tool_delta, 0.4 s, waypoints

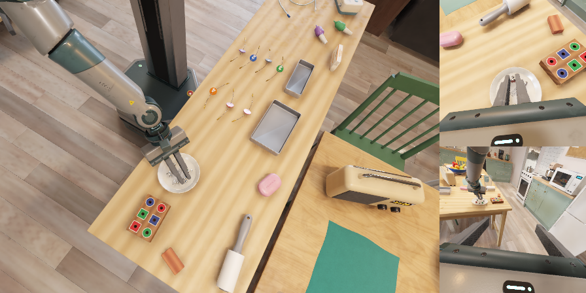R -578 527 512, 46 39 -80, -85 -7 -52, 128. L -43 770 213, 37 82 -44, -78 1 -63, 15. Camera 802, 9 92 39, 100 -10 0

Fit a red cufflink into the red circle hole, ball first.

R500500499500500500500 L524521474498500573485
